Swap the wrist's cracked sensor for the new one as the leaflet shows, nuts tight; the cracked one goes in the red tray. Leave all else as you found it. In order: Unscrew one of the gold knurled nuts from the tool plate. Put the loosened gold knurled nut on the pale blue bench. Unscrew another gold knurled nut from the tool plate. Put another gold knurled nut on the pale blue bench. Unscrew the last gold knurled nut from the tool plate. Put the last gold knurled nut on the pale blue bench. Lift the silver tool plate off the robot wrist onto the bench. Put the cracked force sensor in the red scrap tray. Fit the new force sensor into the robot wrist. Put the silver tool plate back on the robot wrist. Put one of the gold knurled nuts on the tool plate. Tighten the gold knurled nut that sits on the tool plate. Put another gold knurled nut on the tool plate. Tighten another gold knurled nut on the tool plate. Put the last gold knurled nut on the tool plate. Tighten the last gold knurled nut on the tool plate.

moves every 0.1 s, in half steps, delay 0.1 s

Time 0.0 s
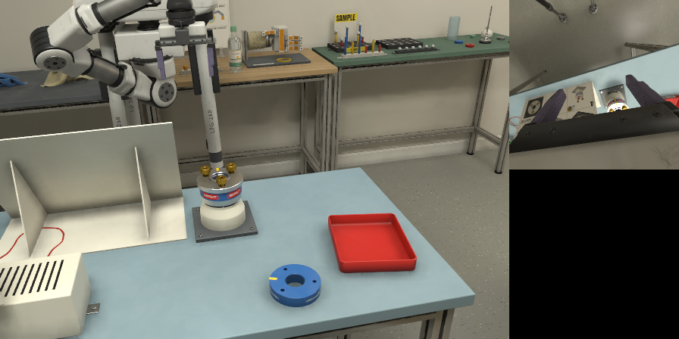C526 R457572533500600499600500509110e375551535

hold
B500501500
B501505500
B503510500
B505515500
B506519500
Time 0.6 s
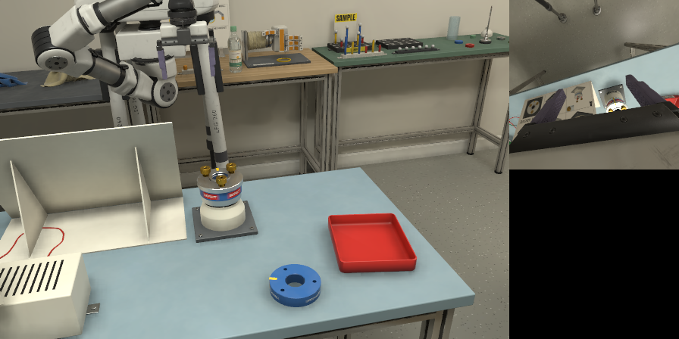C526 R459572533500600499600500509110e378551534

B507524500
B508528500
B509532500
B510535500
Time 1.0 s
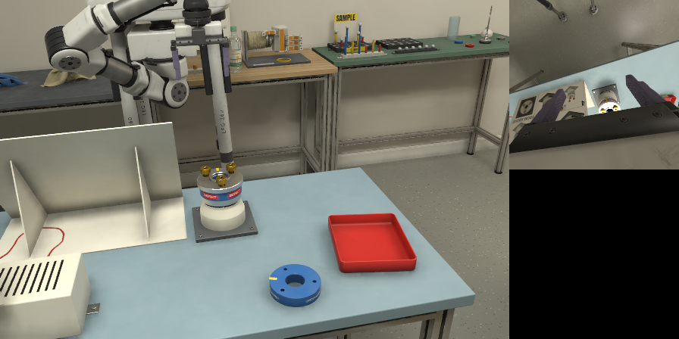C526 R472572530500600499600500509110e390551532

B511537500
B512540499
B513542499
B513544500
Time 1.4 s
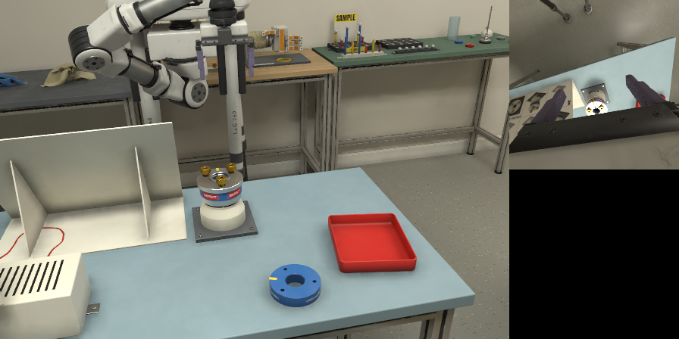C526 R486572528500600499600500509110e407551528

B513544500
B513545500
B513544500
B513544500
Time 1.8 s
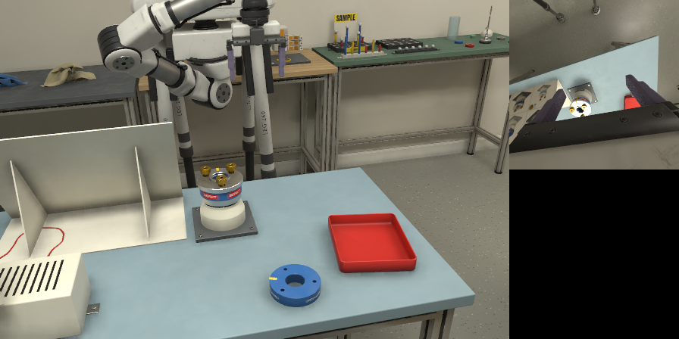C526 R506572524500600499600500509110e426551525

B513542500
B512540500
B511538500
B510535499
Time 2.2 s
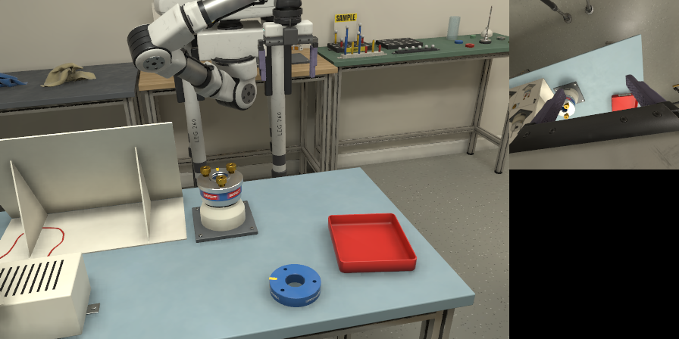C526 R524572520500600499600500509110e444551521

B510532499
B509528500
B507524500
B505519500
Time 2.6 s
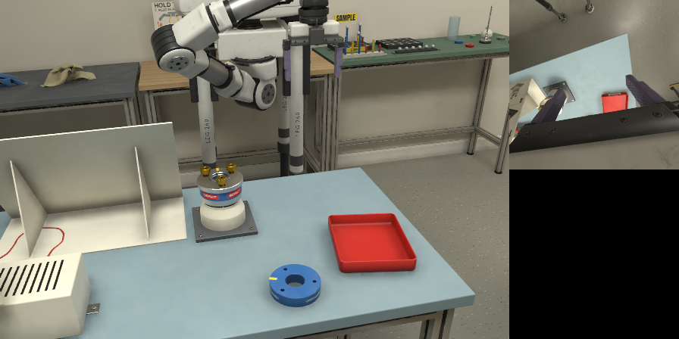C526 R537572517500600499600500509110e456551519

B504515500
B503510500
B502505500
hold
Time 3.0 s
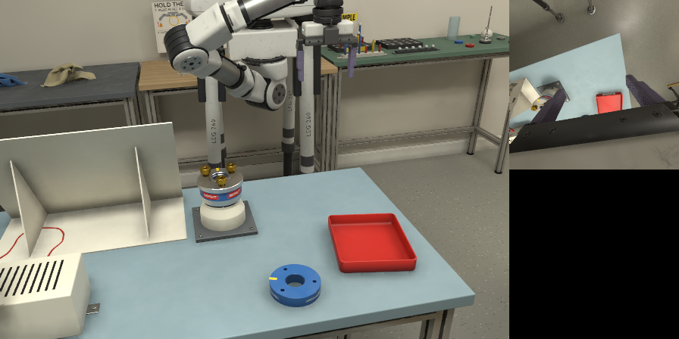C526 R543572516500600499600500508110e461551518

hold
hold
hold
R486490490500524500500
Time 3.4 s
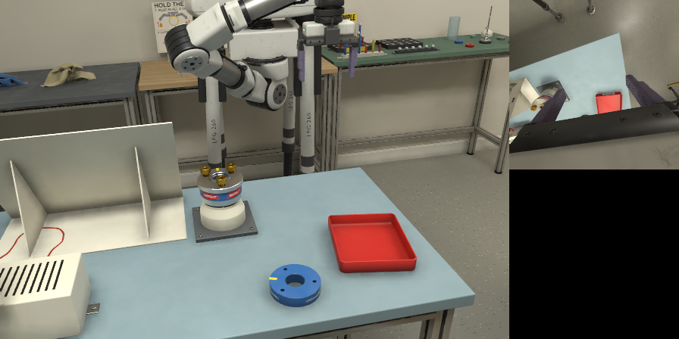C526 R543572516500600499600500508110e461551518

R469482477500552500500
R449486466500580500500
R438494459501598502500e452470576
R433500455501606502500e455486563
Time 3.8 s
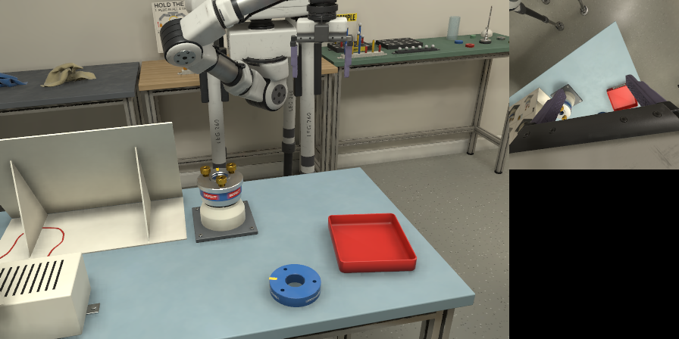C526 R535569511500600500594500466110e453546529

R435500454498608501500e463492553
R435500454498608501500e467504538
R433500455500610500500e472502537
R434500453500610500500e475512524
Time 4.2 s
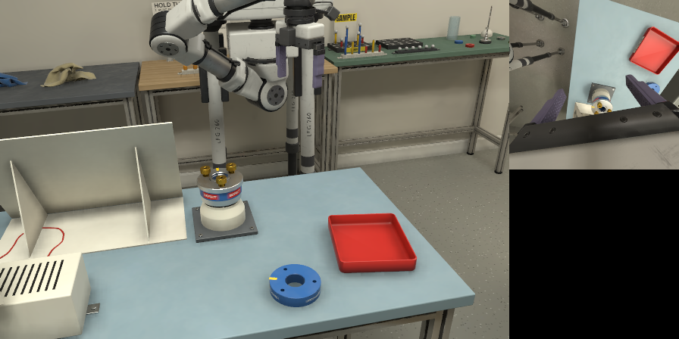C526 R521569502500600500542500409110e446546538

R435500454499608503500e478516514
R435500454499608503500e480522506
R435500454500608500500e481520508
R433500455500608500500e483514511
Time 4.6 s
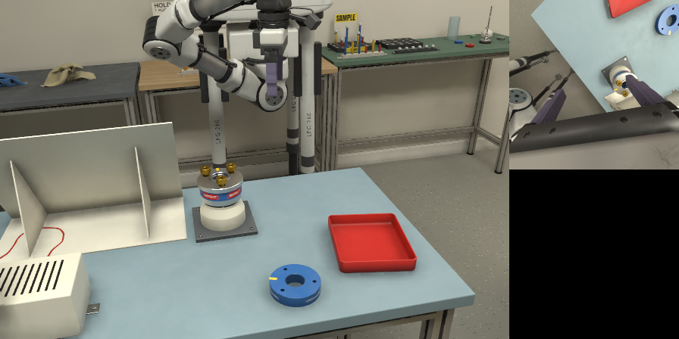C526 R507569492500600500463500407110e442550541

R433502455498610501500e487506513
R435504454499610503500e490504511
R435510454499608503500e491508508
R435530454499606503500e485516507
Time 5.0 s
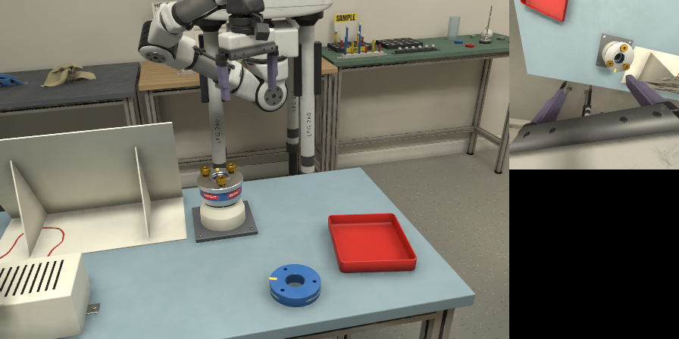C526 R493570483500600501408500462110e439551543

R440554458498600501500e482518512
R453580468500576500500
R470596479500550500500
R486590490498526501500
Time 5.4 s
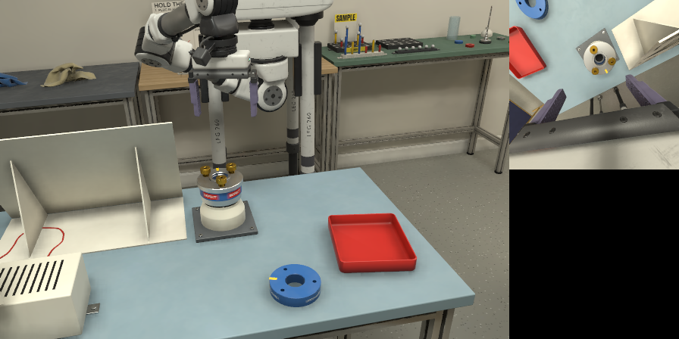C526 R481583475500600501403500524110e435556546

R495572496
R500540500
R500514500500500500500
hold
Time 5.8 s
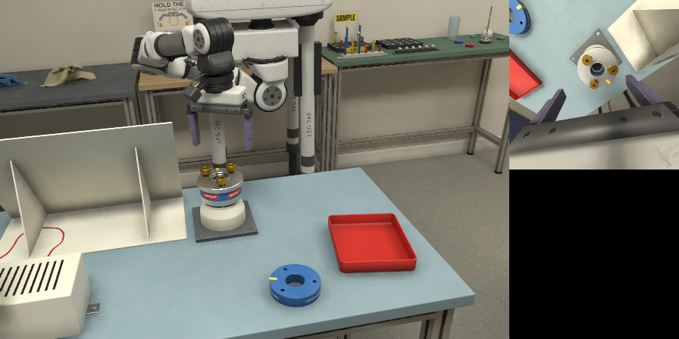C526 R480595474500600500405500532110e432560546

hold
R502490503500524500460
R503482505500550500460
R505486508500578500460e503488508
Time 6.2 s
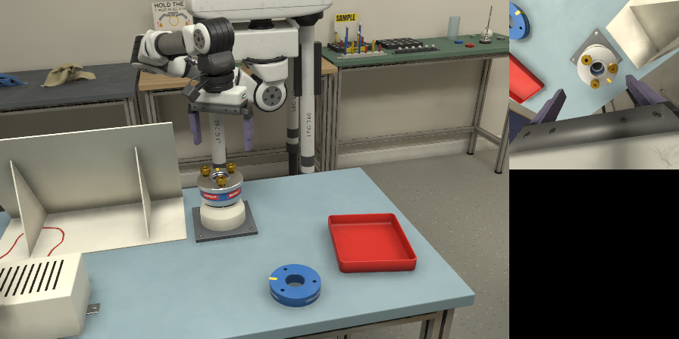C526 R480594475500600500412500548110e433557548

R508494512500598500500e499498506
R506500513501606502500e496502505
R506500513501608502460e496508500
R509500513500610500460e497506502
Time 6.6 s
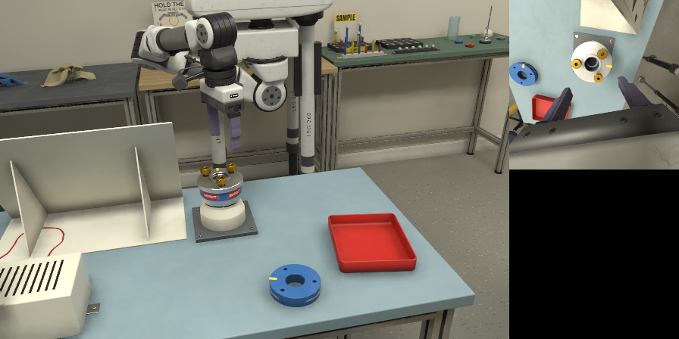C526 R482593477500600500468500595070e433558548

R508504512500610500472e496504505
R508526512500604500500e496498512
R507550510500592500500e493506512
R503564508500560500500e490516507
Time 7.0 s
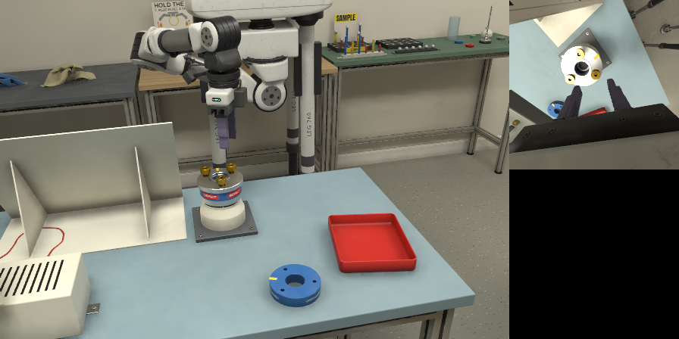C526 R483598480500600500541500591042e432558551

R500566504500528500500
R501560502
R500548500
R500528500502500499500
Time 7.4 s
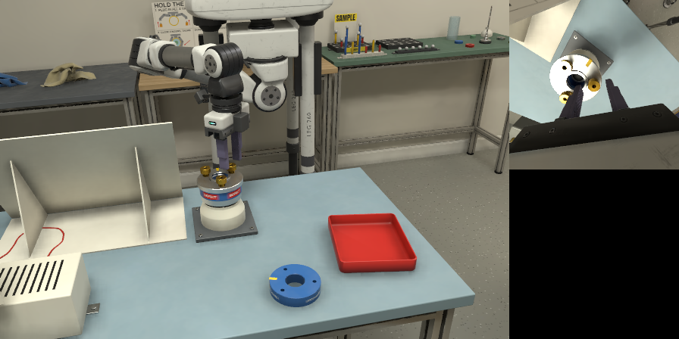C526 R484611480500600500552500586042e429562551

R500510500
R503500501500500500500
hold
R500500500500500500467
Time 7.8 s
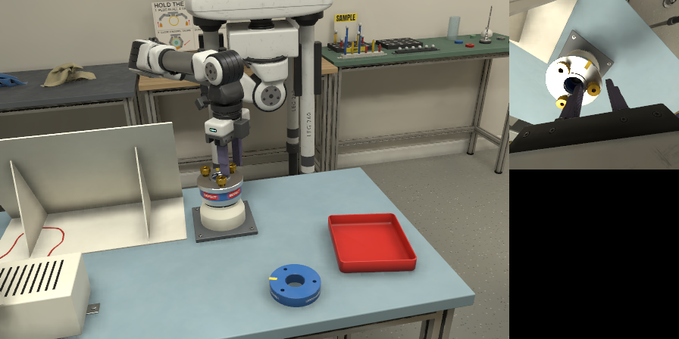C526 R484612480500600500552500585042e429563551

hold
hold
hold
hold
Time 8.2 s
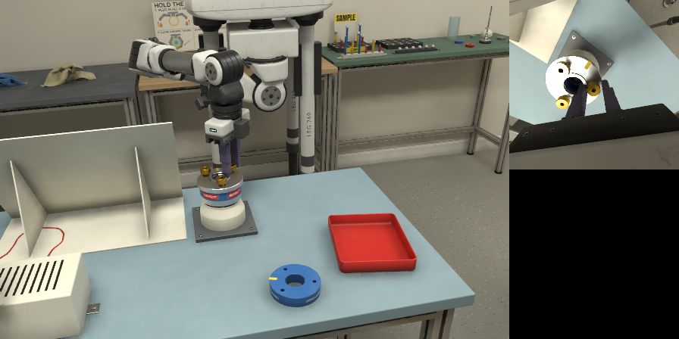C526 R484612480500600500552500585021e429563551

hold
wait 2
R501500502500454500500
R503500501500408500500
R503500501500386500500e490550478
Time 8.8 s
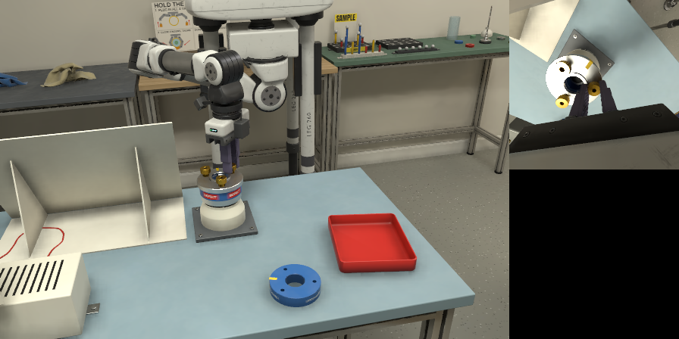C526 R483612480500600500533500594021e428566549

R503500501501384497500
R503500501501384497500e497520492
R503500501501384497500e501506494
R503500501500386500500e501494502
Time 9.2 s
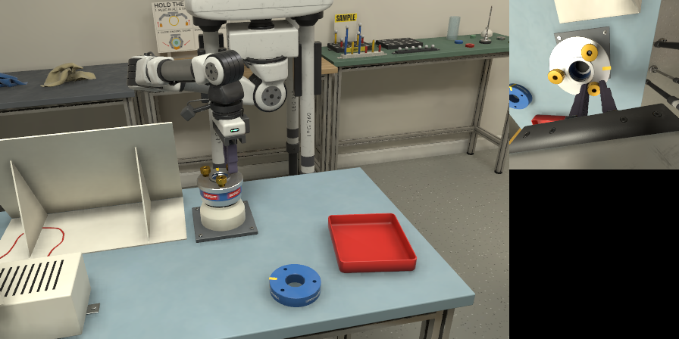C526 R483612480500600500452500588021e427572547

R503500501500386500500e499502498
R503500501501384497500e501494502
R503500501501384497500
R503500501499384498500e500502500
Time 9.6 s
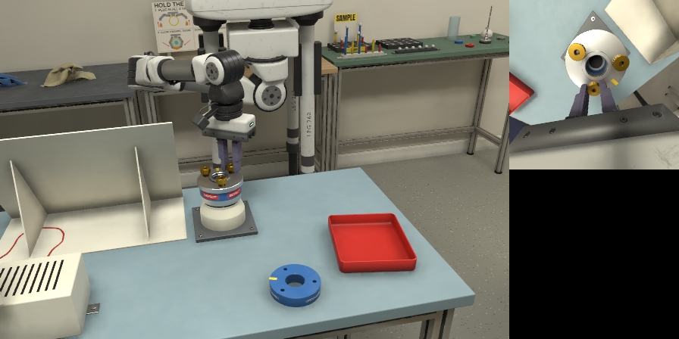C526 R483612480500600500403500524020e427572547

R503500501499384498500e500502500
R503500501501386497500e501496502
R503500501501386497500e500502500
R503500501501386497500e500500500
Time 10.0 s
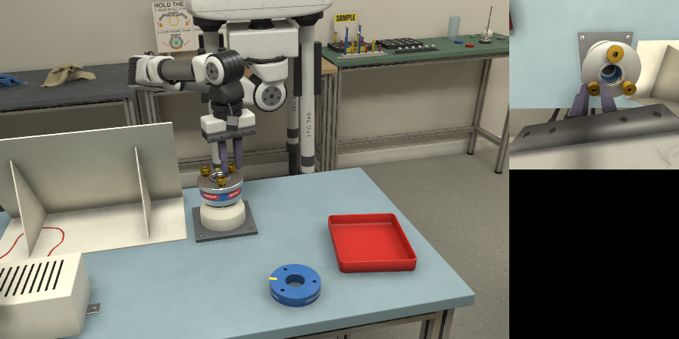C526 R483612480500600500417500444020e427571547

R503500501501384497500e501502497
R503500501501384497500e501496502
R503500501501384497500e500500500
R503500501501386497500e500508496
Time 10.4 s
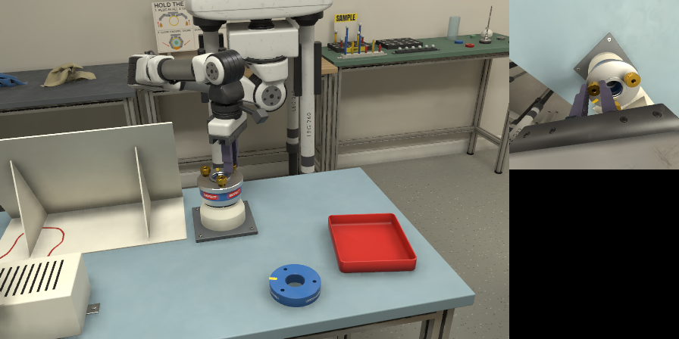C526 R483612480499600500486500401020e427571548

R503500501502386499500e500506496
R503500501502386499500e499504498
R503500501502384499500e499496503
R503500501502384499500e500498500
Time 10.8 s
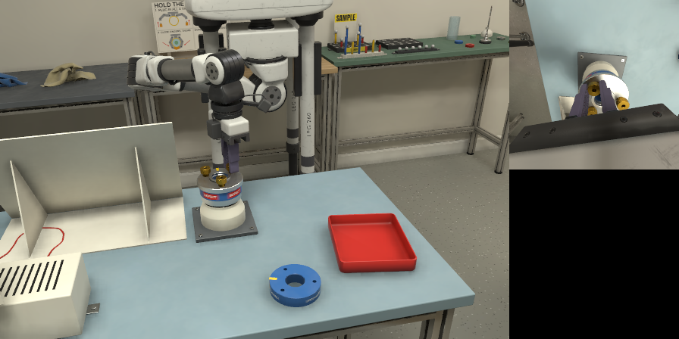C526 R483612480499600499563500422020e427572547

R503500501502386499500e502496499
R503500501502386499500e500510493
R503500501502384499500e501502497
R503500501502384499500e500506496
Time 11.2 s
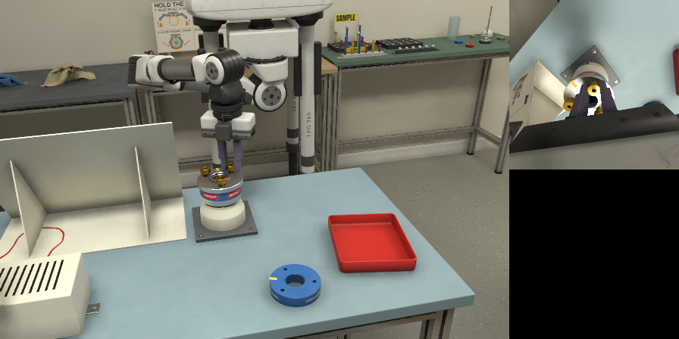C526 R483612480500600500600500505020e427572547

R503500501502394499511
R503500501502432499500
R503500501502482499500
R503500501500542500500
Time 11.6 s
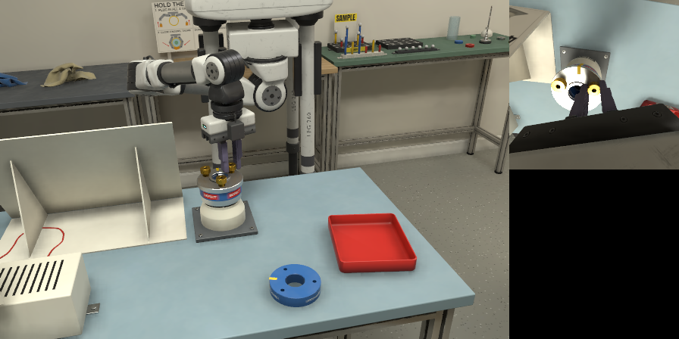C526 R484612480500600500586500552031e427575546

R500500500500588500500e504464517
R497500499500608500500
R497498499500614500500
R500500500500614500500
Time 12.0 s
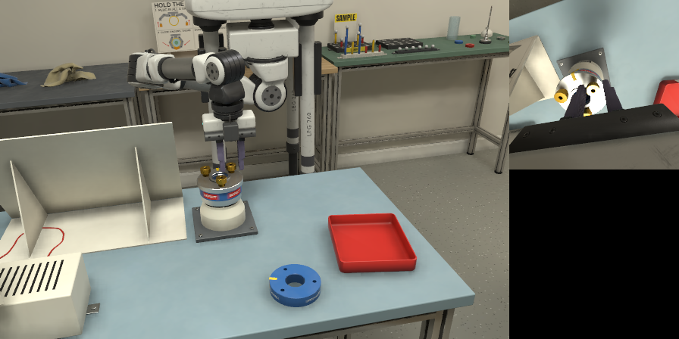C526 R484612480500600500600500494031e428567549

R500500500500614500500e508470512
R500500500500614500500e504484507
R500500500500614500500e499506498
R500500500500614500500e501498502
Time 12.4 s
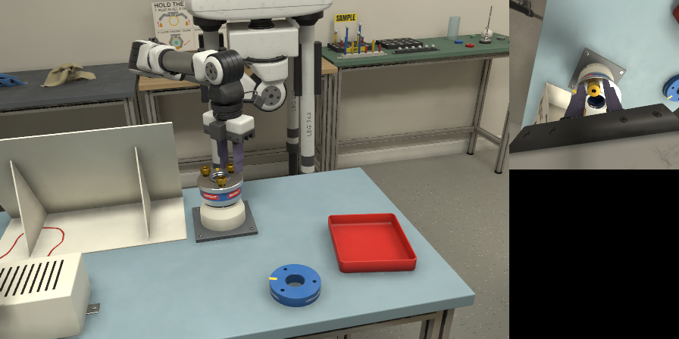C526 R484612480500600500554500416031e429563550

R502500499498614501500e500502500
R500498500499614503500e502492503
R500500500500614500500e499504498
R500500500500616500500e500500500
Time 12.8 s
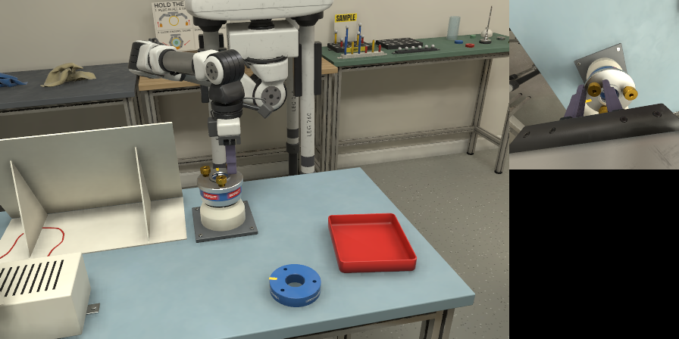C526 R484612480500600500484500401031e429563551

R500500500500614500500e498508497
R500500500501614502500e501496502
R500500500500614500500e500500500
R500500500500614500500e502494503
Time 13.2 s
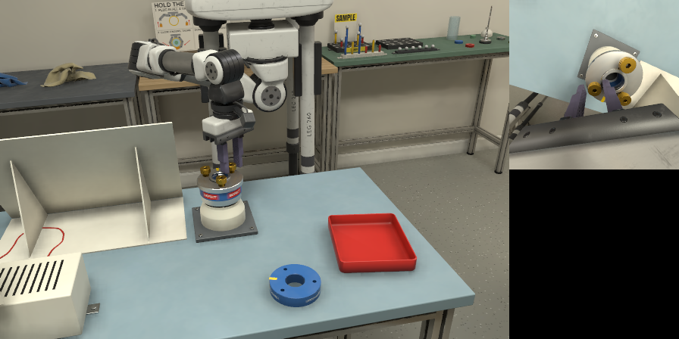C526 R484612480500600500416500446031e429563551

R500500500500614500500e500498500
R500500500501614502500e498506497
R500500500501614502500e499502498
R500500500500614500500e500502500
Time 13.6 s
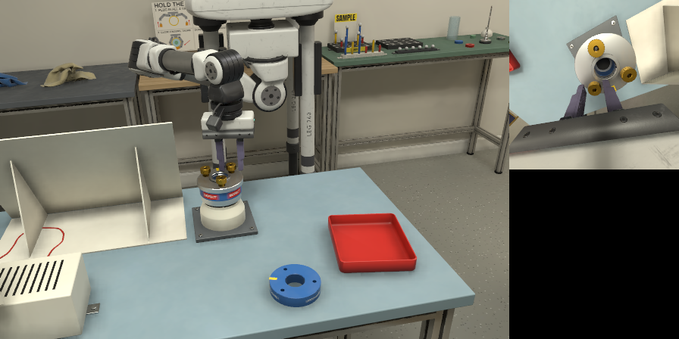C526 R484612480500600500403500526031e429563550

R500500500500616500500e501496502
R500500500501614502500e499504498
R500500500501606502500e502498499
R500500500500568500500
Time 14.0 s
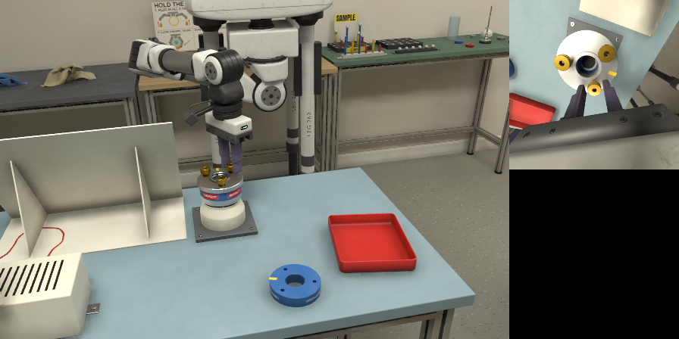C526 R484612480500600500462500592031e429563550

R500500500500526500500
R500500500
R500500500500500500500
hold
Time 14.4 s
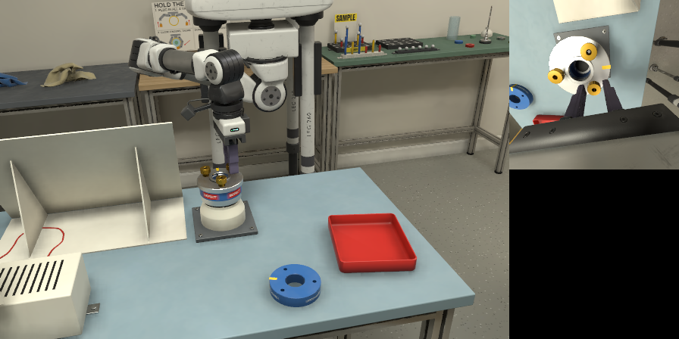C526 R484612480500600500473500596031e429562551

R500500500500500500478
hold
R500500500500490500500
R500500500500452500500
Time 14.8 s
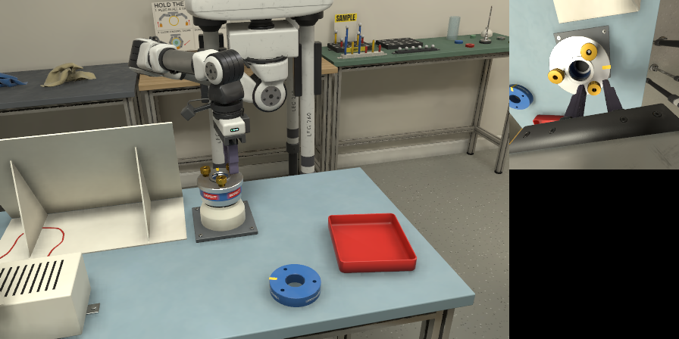C526 R484612480500600500471500596023e429562551

R500500500500412500500
R502500499500392500500
R502500499500386500500
R502500499499386498500e496520493
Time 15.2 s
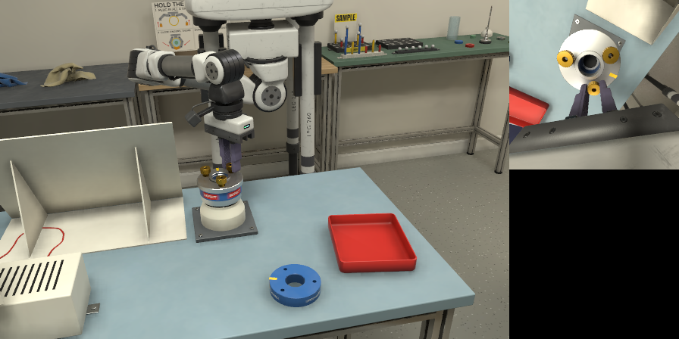C526 R484612480500600500415500553020e428570548

R502500499499384498500
R502500499499384498500e499506498
R502500499501386497500e500500500
R502500499501386497500e501496502
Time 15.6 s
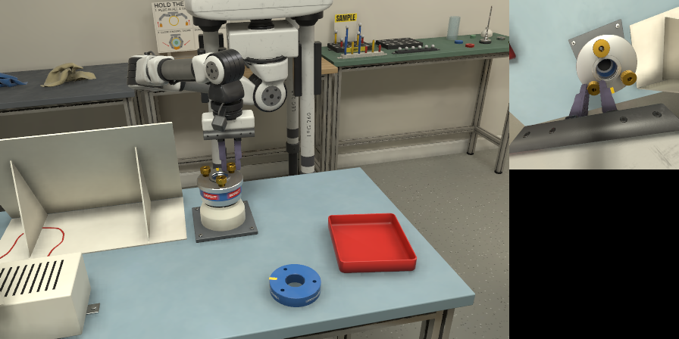C526 R483612480499600500404499473020e427571547

R503500498501386497500e501502497
R503500498501386497500e500498500
R503500498501386497500e500500500
R504500500501384497500e502498499
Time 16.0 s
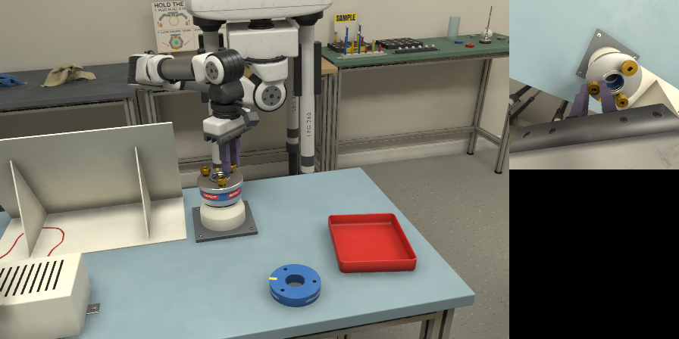C526 R483612480499600500455500411020e427571547

R504500500501384497500e500500500
R504500500501386497500e498510497
R504500500501386497500e499504498
R504500500501386497500e501504497
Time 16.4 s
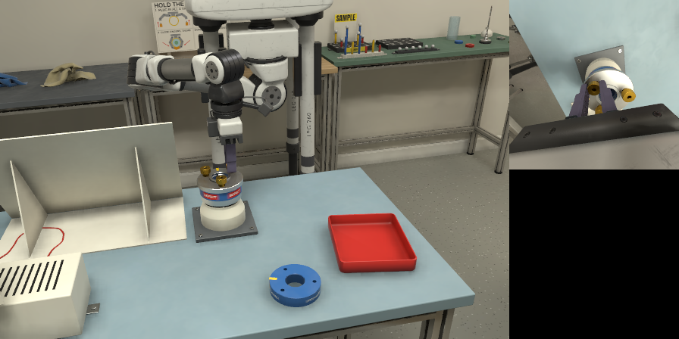C526 R483612480499600499536500407020e427572547

R503500501502386499500e500498500
R503500501502384499500e501502497
R504500502502384499500e499496503
R504500502502386499500e500508496
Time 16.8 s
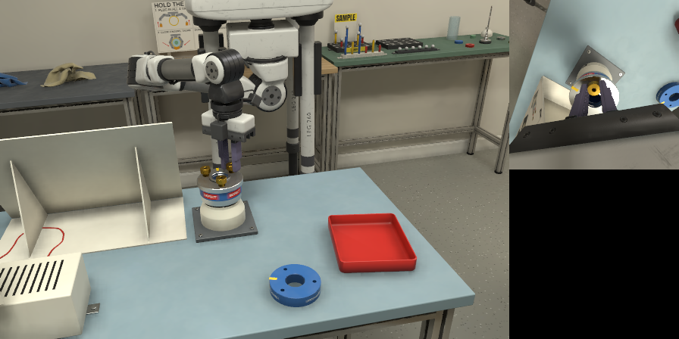C526 R483611480499600499594500465020e427571547

R504500502502386499500e501502497
R503500501502386499500e500506496
R503500501502392499511
R501500502502432499500
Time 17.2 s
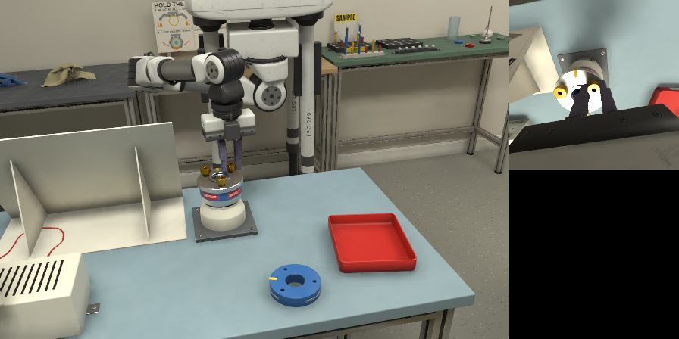C526 R484611480500600499590501544020e427574546

R501500502502484499500
R501500502502542499500
R501500502502586499500e505462516
R501500502502610499500
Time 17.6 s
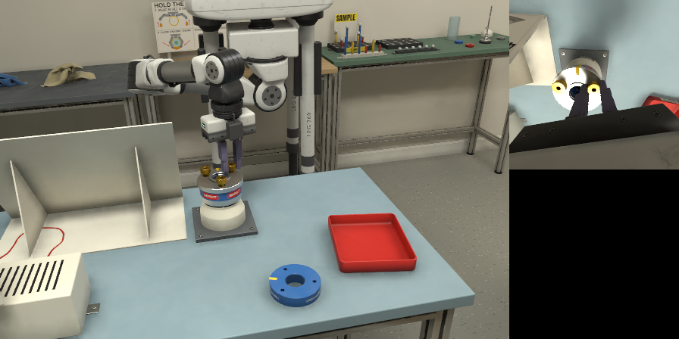C526 R484612480500600500597500525030e427572547

R500500500500616500500
R500500500500616500500
R500500500500614500500e507474510
R500500500500614500500e503488505
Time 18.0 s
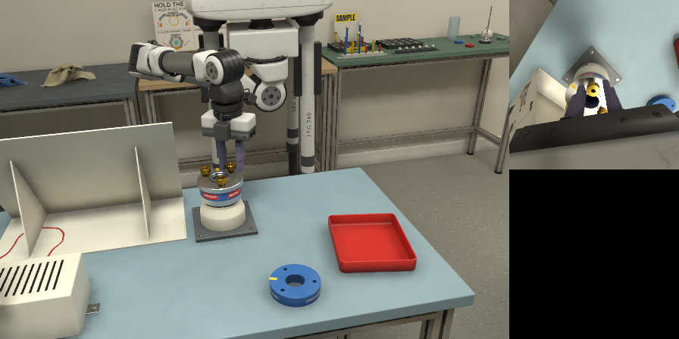C526 R484612480500600500583500444031e429563550

R500500500500614500500e499504498
R500500500500614500500e501496502
R500500500500614500500e500502500
R500500500501614502500e502492503
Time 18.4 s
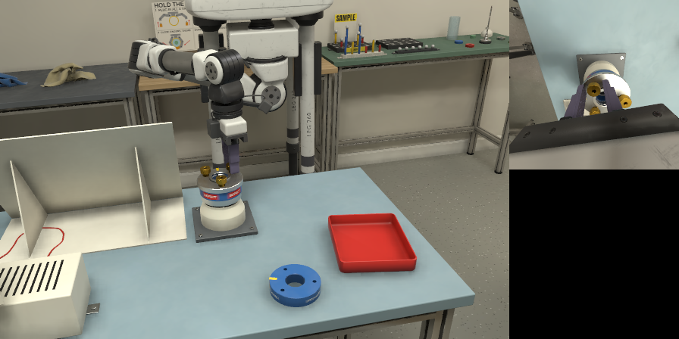C526 R484612480500600500515500401031e429563551

R500500500500614500500e499504498
R500498500500614500500e500500500
R500500500500614500500e499506498
R500500500501614502500e503494501
